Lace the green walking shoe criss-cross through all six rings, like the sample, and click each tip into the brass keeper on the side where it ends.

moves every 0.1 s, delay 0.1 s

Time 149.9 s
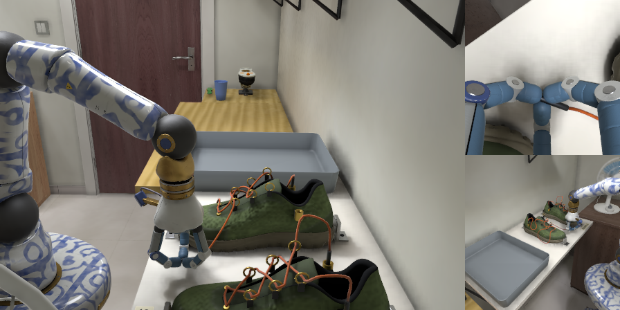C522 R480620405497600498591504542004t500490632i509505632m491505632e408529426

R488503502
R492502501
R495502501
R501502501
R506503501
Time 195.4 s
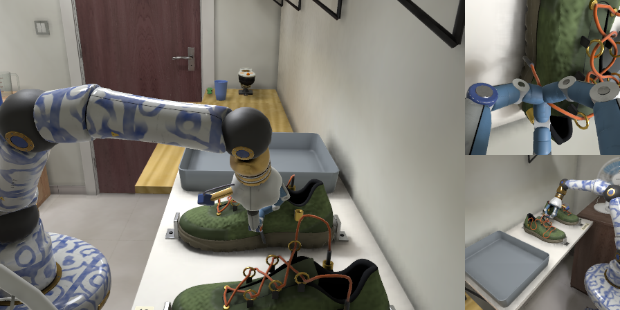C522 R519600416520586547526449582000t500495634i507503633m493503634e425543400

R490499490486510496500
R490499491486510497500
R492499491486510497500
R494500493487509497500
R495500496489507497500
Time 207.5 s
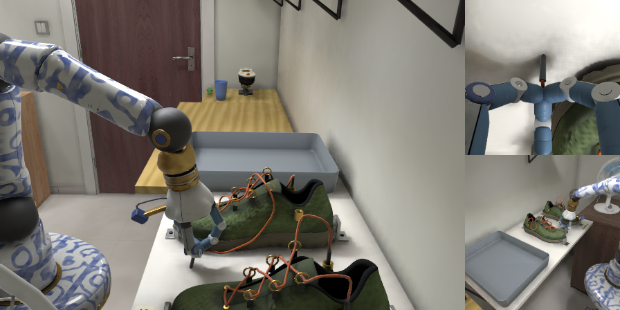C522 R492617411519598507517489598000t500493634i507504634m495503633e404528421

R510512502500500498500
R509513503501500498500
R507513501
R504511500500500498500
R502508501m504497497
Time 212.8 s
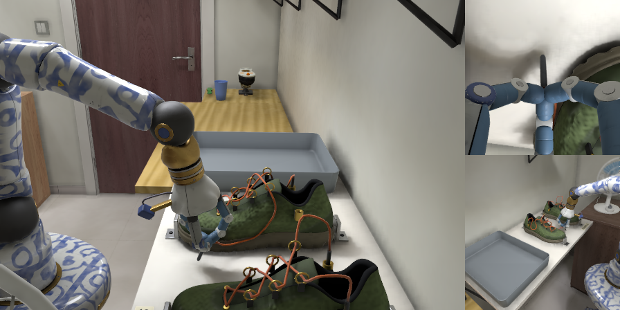C522 R495612411523597508516488598000t500494634i508505633m496505634e404528422

R510490499505489495500
R518483499506486493500
R524477500506485492500e508506477
R528474501507484492500e512509472
R531472501507484492500t500505497i496498497m506494495e517512471
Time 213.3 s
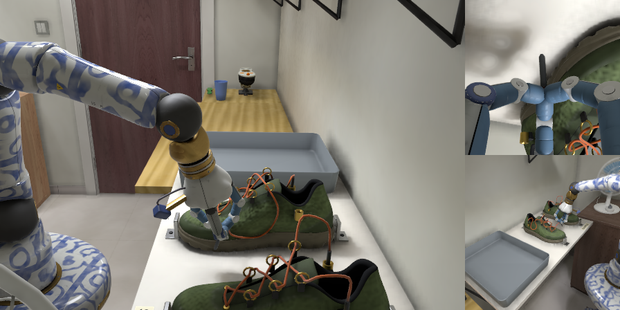C522 R505602411530592524490477597000t500494634i508505633m496505634e408531413

R533472503507484491500t500506496i496497496m507494494
R533474506507484491500i495497496m507493494
R534476510507484491500i494496495m508493493
R535480514507484492500t500507495
R533488518507486492500i493496495m509493492
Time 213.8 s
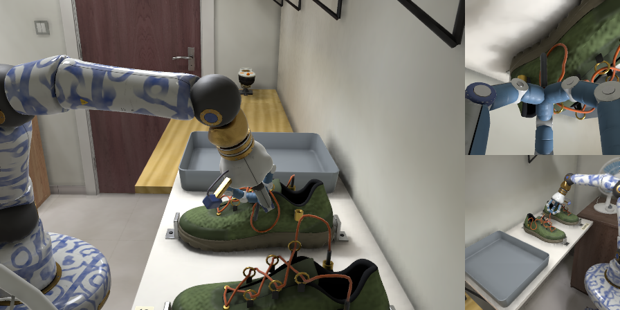C522 R524589416532583545458470586000t500494633i508505633m497504634e423541400

R529496521506488493500
R524500520503493496500
R522503515501498498500
R520503508t500506496i494496496m508493493
R517502502t500505497i497498497m505494495
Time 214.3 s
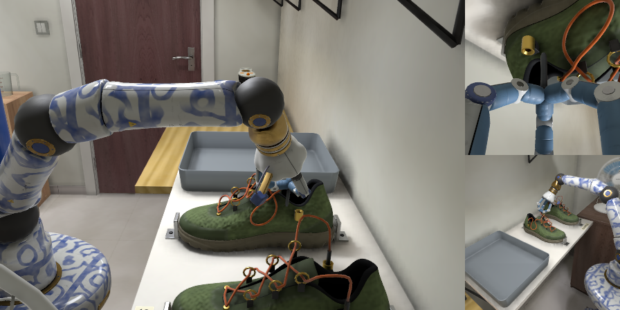C522 R538589425532579553447468579000t500494633i508505633m497504634e436550399

R513501499t500504498i497498498m505495496
R508500499
R504500500
Rt500504497
hold
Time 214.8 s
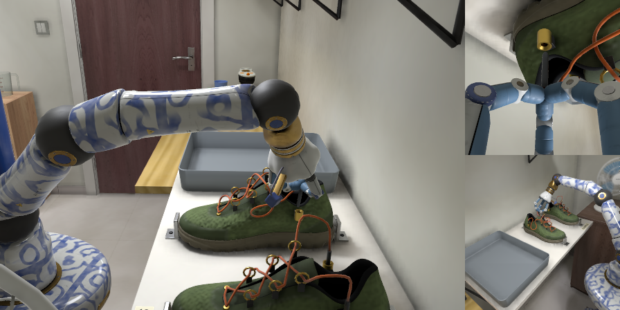C522 R541589425532579553447469579000t500494634i508505633m497505634e441554400

hold
hold
hold
R500501501
R501502502
R501503502
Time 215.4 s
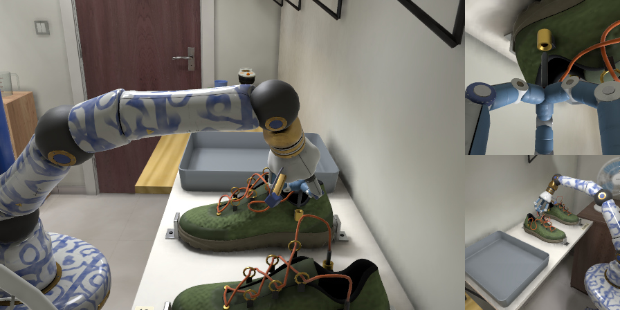C522 R541590425532579553447469579000t500494634i508505633m497505634e441554400

R501504501
R501504500
R500503500
R500502500
R499502500
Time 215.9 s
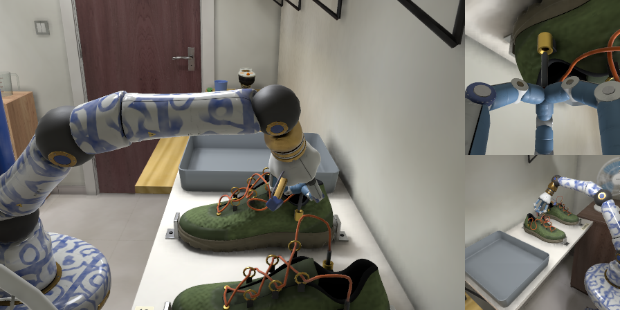C522 R541592426532579553447469579000t500494634i508505633m497505634e441554399

R499503500
R499503500
R499502500
R498502500
R498502499
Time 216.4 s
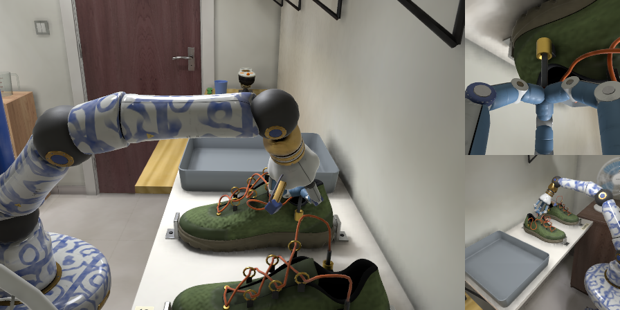C522 R541593426532579553447469579000t500494634i508505633m497505634e440553399

R498502499
hold
Rt500505497i496497497m505494495
Rm506494494
Rt500506496i495496496m507493494
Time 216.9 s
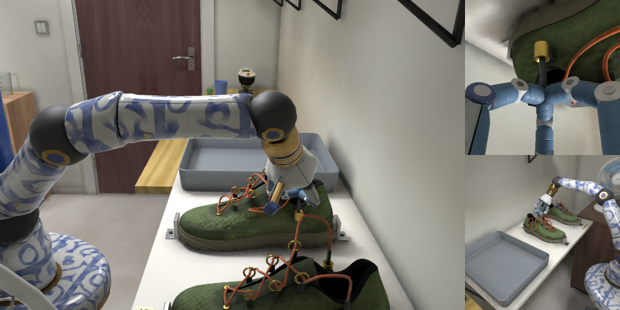C522 R540594425532579553447469579000t500494633i508505633m497505634e439553398

Rm508493493
Rt500507495i493495495m509492492
R499502499
R499504499
R500505499
R501506499
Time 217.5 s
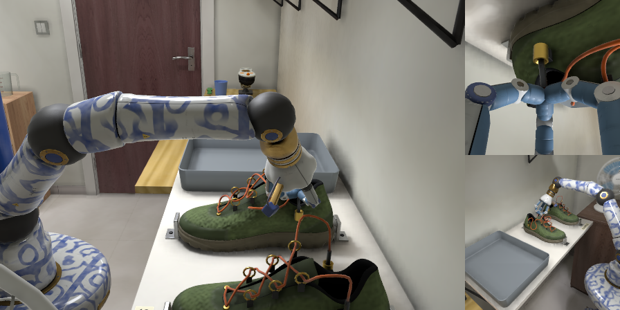C522 R540594425532579553447469579000t500495633i508505632m497505634e439553398

R501508499
R501509499
R502510499
R502512500i493495495
R502512500
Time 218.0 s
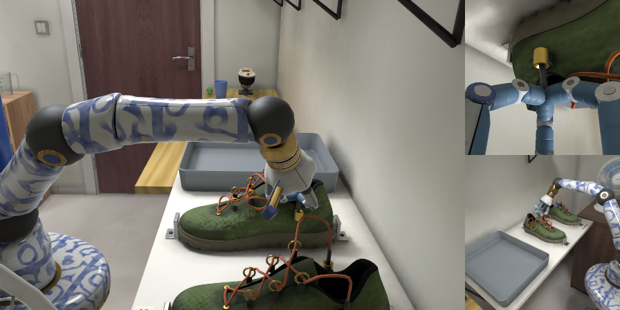C522 R540596425532578553447469579000t500495632i508506632m497505634e439553398

R502511500
R503510501
R504510502
R504510503
hold
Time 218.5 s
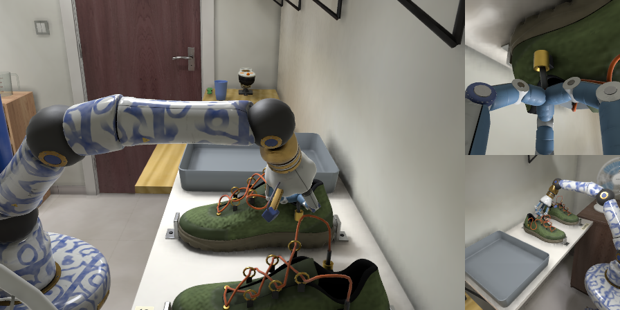C522 R540596426532578553447469579000t500495632i508507631m497505633e439553398

R503509501
hold
hold
R501507499
R500504498
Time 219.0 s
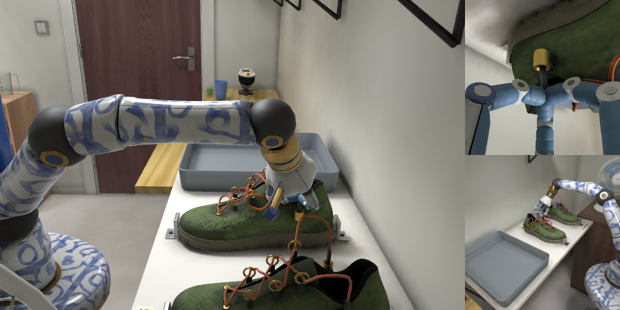C522 R540596426532579553447469579000t500495632i508506631m497505634e439553398

R500501498
R499499498
R499497499
R500496500
R500495501t500505497i495497497m506493494
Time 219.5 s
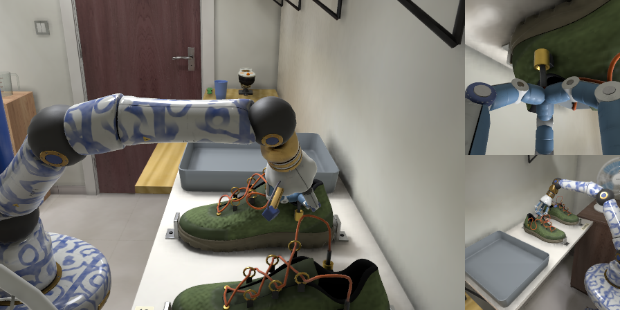C522 R540595425532579553447469579000t500495633i509505633m497505634e439553398

R500495500t500504498i497498498m504494496
Rt500504497i496498497m505494495
Rt500505496i495498496m506493494
Rt500506496i494498496m507493494
Ri493497495m507492493
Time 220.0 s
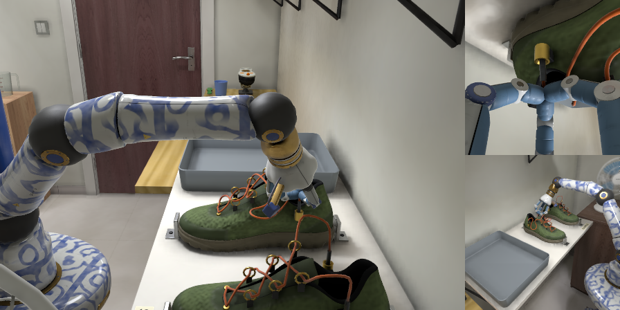C522 R540594425532579553447469579000t500494633i509504633m497505634e439553398

Rt500507496m507493493
Rt500507495m507492492
hold
Rt500506496m506493493
R500502500t500500497i497499497m500497495
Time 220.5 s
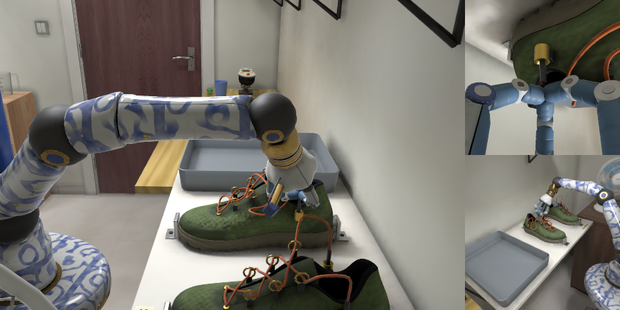C522 R540594425532579553447469579000t500495633i509504632m497505634e439553398

R500503500t500492499i503502499m493502498
Rt500488500i506504500m489504499
R499499500i505504501m491504501
R499496499
R498493497t500499500i501501501m498501501
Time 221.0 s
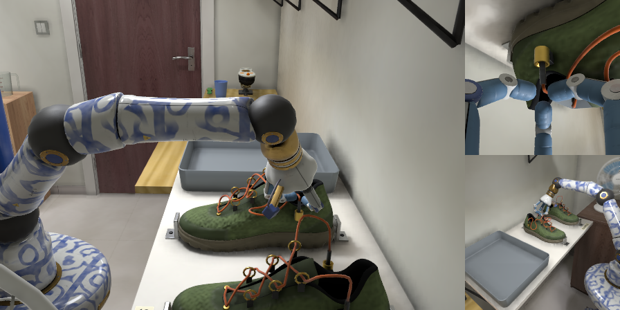C522 R540594425532579553447469579017t500483633i514508632m486509632e439553398

R497488495m499500500
R496485494t500501500m500499500
R496484494
R496486495
R497490496
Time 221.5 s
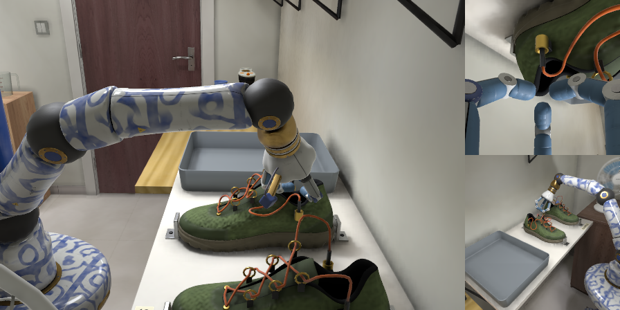C522 R538586422532579553447469579017t500484633i514508633m486508633e438552399

R498494497
hold
R500499500
hold
R500500500
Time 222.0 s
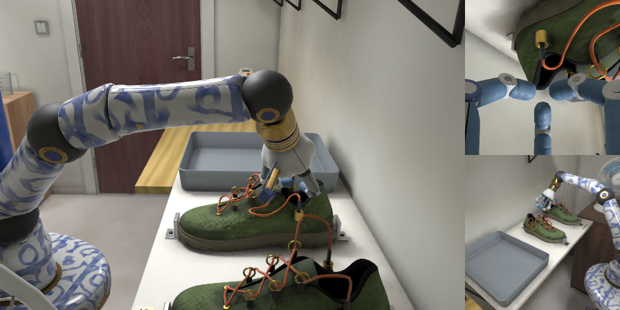C522 R538585421532579553447469579017t500484633i514508633m486508633e438552399

R499499500
R495496500
R490491500
R485485501
R481480501
R478477501
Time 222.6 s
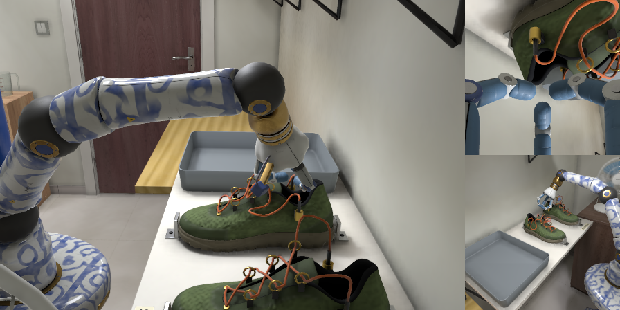C522 R532579421532578553447469579017t500484633i514508633m486508633e432547399

R477477501
R478479501
R481482501
R486486500
R492492500500499501500
